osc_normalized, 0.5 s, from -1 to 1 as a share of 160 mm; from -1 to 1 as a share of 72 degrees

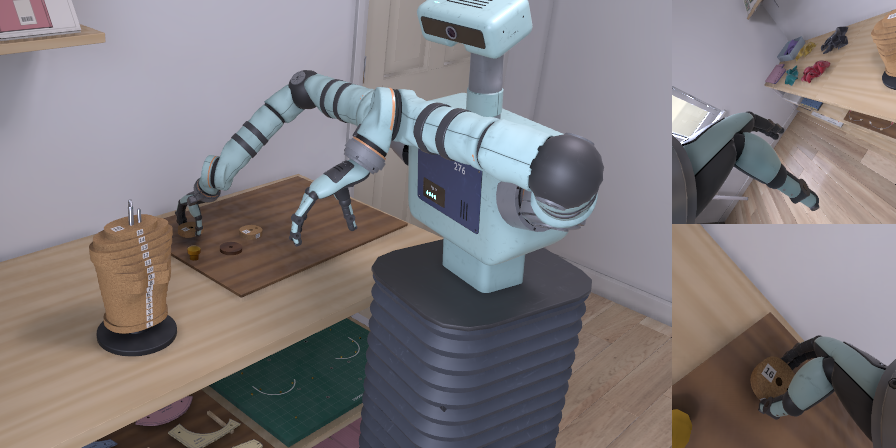R 356 -657 803, 1 0 -100, 26 -97 0, 50, tips 12 7 104, 18 70 105, 3 70 105. L 431 118 1156, 0 0 -100, -100 0 0, 81, tips 13 10 103, 18 -89 104, 3 -90 105. Base. Camera 984 1028 1668, -48 -77 -42, -86 51 6

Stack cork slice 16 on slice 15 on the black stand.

[0.286, 0.118, 0.490, 0.000, 0.000, 0.000, 0.12, 0.000, 0.000, 0.000, 0.000, 0.000, 0.000, 0.000, 0.000, 0.000, 0.000, 0.000, 0.000, 0.000, 0.000, 0.000, -1.00, 0.000, 0.000, 0.000, 0.000, 0.000, 0.000, 0.000, 0.000, 0.000, 0.000, 0.000, 0.000]
